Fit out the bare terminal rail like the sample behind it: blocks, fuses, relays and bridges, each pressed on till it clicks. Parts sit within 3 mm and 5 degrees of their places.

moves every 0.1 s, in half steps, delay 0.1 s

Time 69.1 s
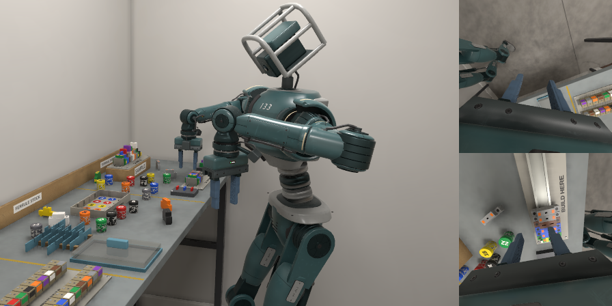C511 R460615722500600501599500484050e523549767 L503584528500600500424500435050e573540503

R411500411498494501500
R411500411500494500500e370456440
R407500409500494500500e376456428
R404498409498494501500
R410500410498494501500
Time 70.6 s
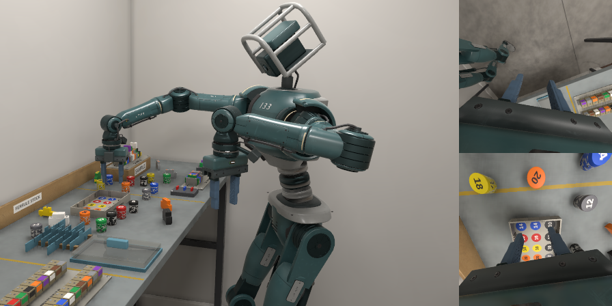C511 R398615661501600501600499498050e454540707 L503584528500600500424500435050e573539503

hold
hold
hold
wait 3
R500502500
hold
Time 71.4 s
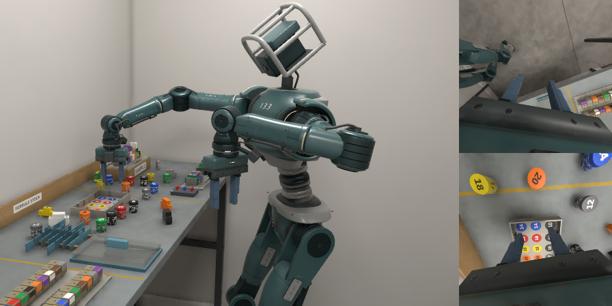C511 R398615662501600500600499498050e454539707 L503584528500600500424500435050e573539503

hold
hold
B504501504
B514506515
B529513530
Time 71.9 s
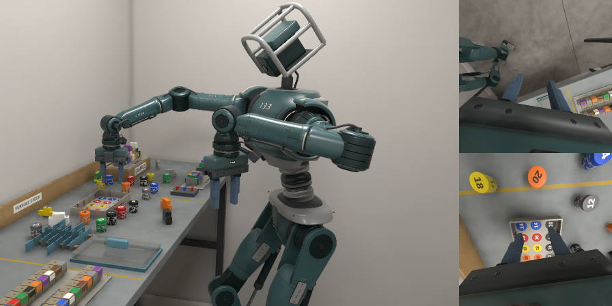C511 R397615660500600500600500499050e454539706 L503583527500600500425500434050e573540503

B542520544
B550524553
R499500498500500500500 B552524554
B548522550
B539518541
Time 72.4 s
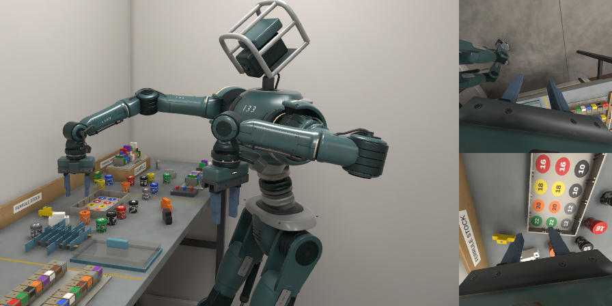C511 R377615616500600500599500516050e428539674 L503584502500600500437500423050e577540492

B525511528
B510504511
hold
hold
hold
